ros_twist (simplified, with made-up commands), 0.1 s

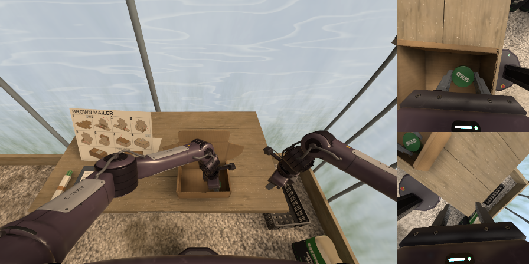R 418 -314 975, 9 0 -100, 71 -70 6, 60. L 453 -87 859, -1 -21 -98, -100 0 1, 49. Base. Head 0 49. Camera 134 -3 1625, 65 0 -76, 0 -100 0

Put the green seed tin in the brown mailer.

right_twist: {linear: {x: 0.000, y: 0.000, z: 0.000}, angular: {x: 0.00, y: 0.00, z: 0.00}}
right_gripper: {position: 0.060}
left_twist: {linear: {x: 0.002, y: 0.003, z: -0.058}, angular: {x: 0.00, y: 0.00, z: 0.00}}
left_gripper: {position: 0.047}
cmd_vel: {linear: {x: 0.000, y: 0.000}, angular: {z: 0.00}}
head: {pan: 0.00, tilt: 0.00}
